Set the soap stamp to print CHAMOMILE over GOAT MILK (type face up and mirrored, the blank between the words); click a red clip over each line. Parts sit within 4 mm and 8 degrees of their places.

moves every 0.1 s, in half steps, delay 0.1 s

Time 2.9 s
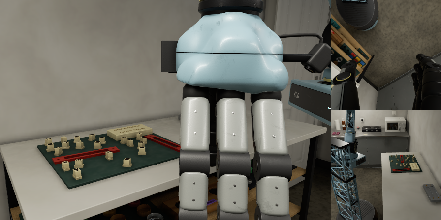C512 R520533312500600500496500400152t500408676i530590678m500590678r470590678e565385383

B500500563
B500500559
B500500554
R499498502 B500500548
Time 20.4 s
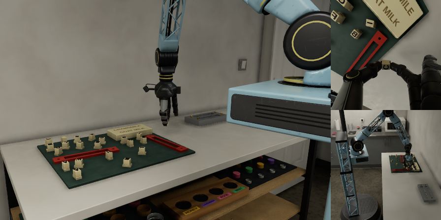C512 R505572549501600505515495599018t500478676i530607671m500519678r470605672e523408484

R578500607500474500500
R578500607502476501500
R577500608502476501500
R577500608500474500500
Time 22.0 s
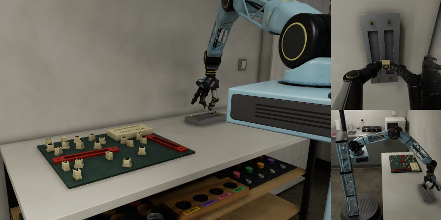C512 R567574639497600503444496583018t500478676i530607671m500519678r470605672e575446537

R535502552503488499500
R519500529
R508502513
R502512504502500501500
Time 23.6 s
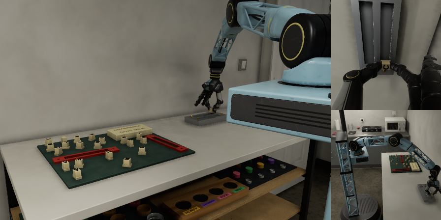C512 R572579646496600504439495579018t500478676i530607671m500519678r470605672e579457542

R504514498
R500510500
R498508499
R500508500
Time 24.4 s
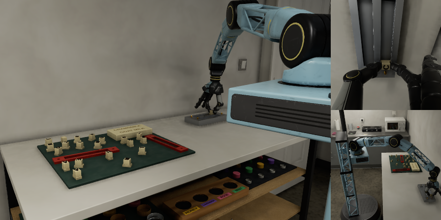C512 R573583646497600504440495579018t500479675i530607671m500520678r470605672e580459542

Rt500502500i500502499m500496499r500503498
Rt500499500i500501500m500499500r500501500
Rm500501500
Rt500499500
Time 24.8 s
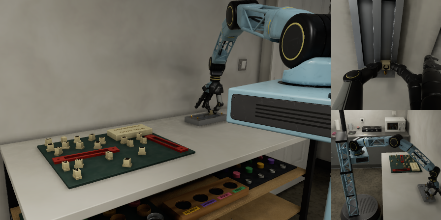C512 R573583646497600504440495579019t500479675i530608670m500521678r470605672e580459542

Rt500498500m500500499r500499500
Rt500497500m500500499r500500501
Rt500493501i500503498m500504500r500500501
Rt500488501i500508494m500508500r500511492
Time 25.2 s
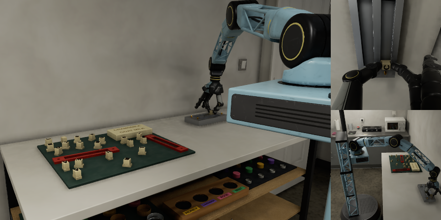C512 R573583646497600504440495579021t500478675i530607671m500522678r470605672e580459542

Rt500487501i500511492r500513491
Rt500487501i500508494m500504500
Rt500490502i500512490m500501500r500511491
Rt500492502i500509492
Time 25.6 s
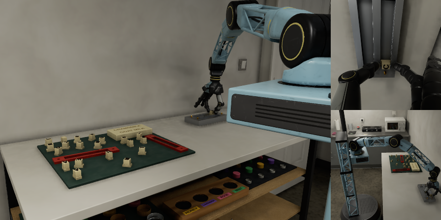C512 R573583647497600504439495579038t500468675i530616665m500529678r470617664e580459542

R501500498t500495502i500507494r500506494
R500486500t500500501r500503497
R500474500t500503500
R500462500t500505499
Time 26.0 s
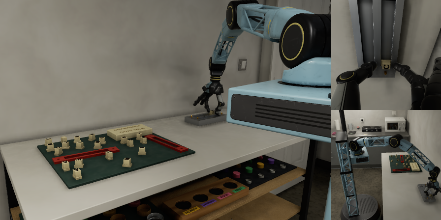C512 R573582646497600504439495579042t500464677i530625657m500529678r470624657e580458542

R495464497500498500500
R483476489500496500500
R463486476500492500500
R443490460500488500500t500501500
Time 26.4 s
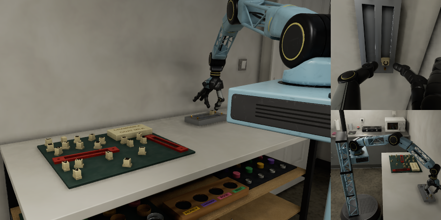C512 R570576645496600504438494578038t500468676i530624657m500529678r470624657e578451540

R422494441500484500500
R399496428500482500500
R388498419500480500500
R385498417498478499500
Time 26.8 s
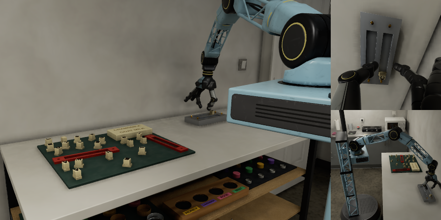C512 R553575632496600504429494570038t500468676i530624657m500529678r470624657e569440533

R387498418498478499500
R385500419498478499500
R387500418500478500500
R388500419499478502500
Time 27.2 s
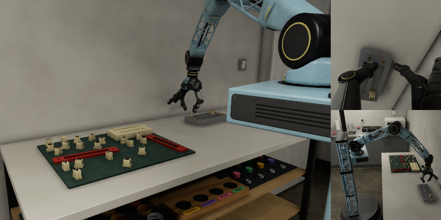C512 R530575614496600503419495558038t500468676i530624657m500529678r470624657e557431526

R388498419499478502500
R387498418498478499500
R387500418498478499500e434484461
R387502418498478499500
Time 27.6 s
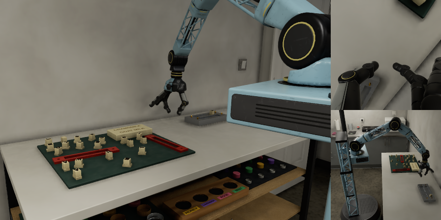C512 R506574597495600503411495544038t500468676i530624657m500529678r470624657e545427518

R387502421500478500500
R388504419500478500500
R387504418500480500500
R385506417499480502500
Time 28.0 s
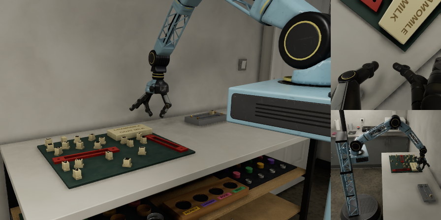C512 R483575580495600502405495530038t500468676i530624657m500529678r470624657e532426510

R387506418499478502500
R388508419500478500500
R385508419500478500500
R385510417500478500500
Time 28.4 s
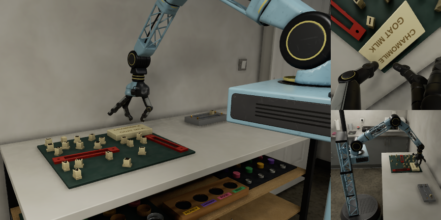C512 R460577562495600501401495515038t500468676i530624657m500529678r470624657e520428502

R388508419500478500500
R389508417500478500500
R388508419499478502500
R387508418499478502500
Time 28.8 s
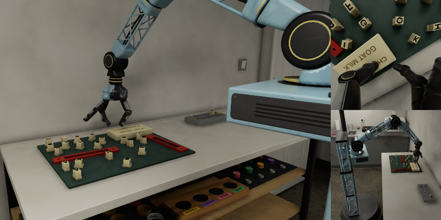C512 R436578545495600500400495498038t500468676i530624657m500529678r470624657e508434494

R392506421502480501500
R400506427502480501500
R415504439500484500500
R436504455499488502500
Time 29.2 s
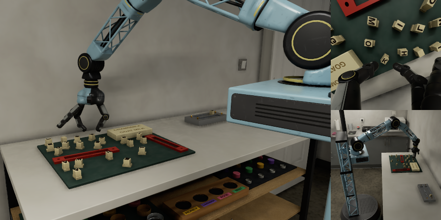C512 R414580529496600499401495483038t500468676i530624657m500529678r470624657e498441486

R458502470501492503500
R479500484
R492498494500498500500
hold
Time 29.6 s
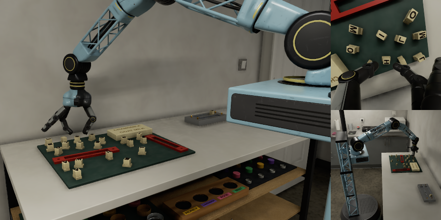C512 R407580523495600499402495479038t500468676i530624657m500529678r470624657e495444484

R500500500
hold
hold
hold
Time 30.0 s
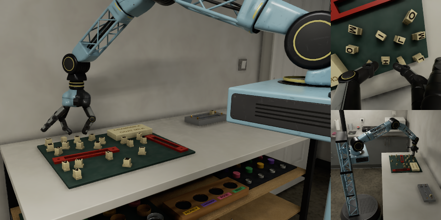C512 R407580523495600499402495478038t500468676i530624657m500529678r470624657e495444484

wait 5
R500516500500496500500t500503500m500497500
R498530499499492502500t500505500m500495500
R498536499
R500526500t500505500m500495500
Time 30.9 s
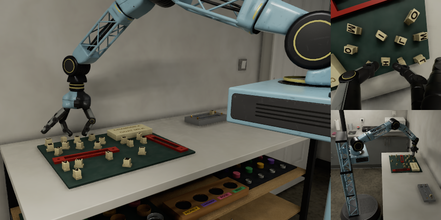C512 R406584523495600498403495475031t500471676i530624657m500526678r470624657e494447485

R501512498t500505500m500495500
Rt500505500m500495500
R500502500t500505500m500495500
Rt500505500m500495500
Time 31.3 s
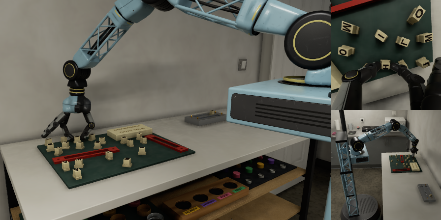C512 R406587523495600498403494475020t500477676i530624657m500520678r470624657e494448485

Rt500501499m500498499
R500498500t500503498i500497502m500494497r500495504
R500488500t500504498i500493506m500493497r500493506
R500474500t500505499i500493506m500493498r500492506
R500456500i500492506r500492506
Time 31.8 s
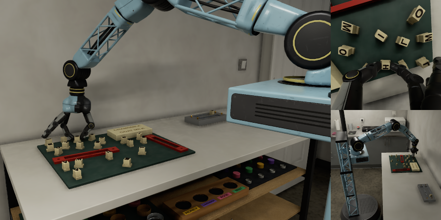C512 R406585523495600498403494475018t500478675i530620661m500519678r470619661e495447485

R502448501i500492506r500492506
R512452508501502498500i500492505r500492505
R524464518501504498500i500492505r500492505
R545474534500510500500i500493504r500492505
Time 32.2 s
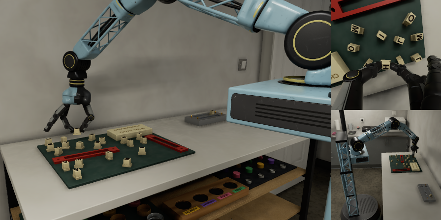C512 R408576524495600499403495476018t500478676i530610668m500519678r470609668e498440484

R567482551500514500500i500493504r500494504
R591488565498518499500i500494503r500494503e543462526
R605494574498520499500
R608498579500522500500
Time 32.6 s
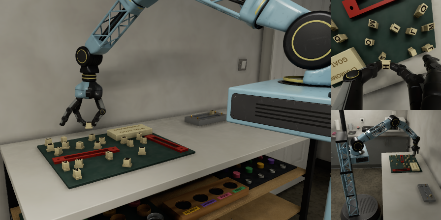C512 R423573535495600499401495487018t500478676i530602673m500519678r470601673e506432490

R611498583500522500500
R610500580498522499500
R610500580498522499500
R611500578498524499500
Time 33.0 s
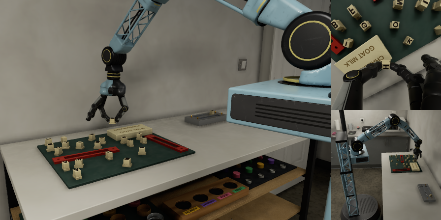C512 R445572552495600500400495502018t500478676i530601673m500519678r470600673e518427498

R610500580501524498500
R610500580501522498500
R610500580500522500500
R612500581500522500500
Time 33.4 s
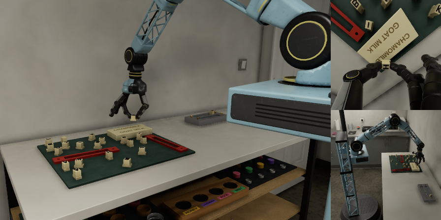C512 R468572569495600501402495519018t500478676i530601673m500519678r470600673e529424507

R612500581500522500500
R608500579501522498500
R610502580501522498500
R610502580500522500500
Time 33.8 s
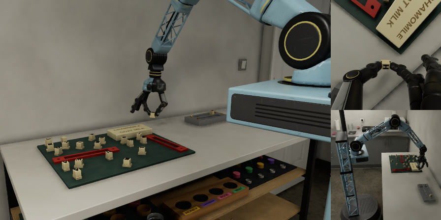C512 R491573586495600502406495535018t500478676i530601673m500519678r470600673e540425514

R611502578500522500500
R610502580500522500500
R610502580500524500500
R610504580500524500500e547526534
